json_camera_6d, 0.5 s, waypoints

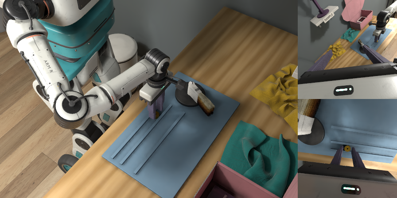R 25 44 1232, 0 61 79, -59 64 -50, 35. L 211 -414 1148, 32 95 2, -95 32 2, 128. Camera 1041, 0 -61 -79
{"right": {"position": [0.025, 0.044, 1.232], "rotation": [0.809, 0.463, -0.362, -0.588, 0.639, -0.496], "gripper": 0.035}, "left": {"position": [0.211, -0.414, 1.148], "rotation": [-0.011, 0.024, -1.000, -0.948, 0.317, 0.018], "gripper": 0.128}}

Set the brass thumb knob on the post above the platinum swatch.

{"right": {"position": [0.024, 0.054, 1.244], "rotation": [0.809, 0.463, -0.362, -0.588, 0.639, -0.496], "gripper": 0.035}, "left": {"position": [0.211, -0.414, 1.148], "rotation": [-0.010, 0.024, -1.000, -0.948, 0.319, 0.017], "gripper": 0.128}}
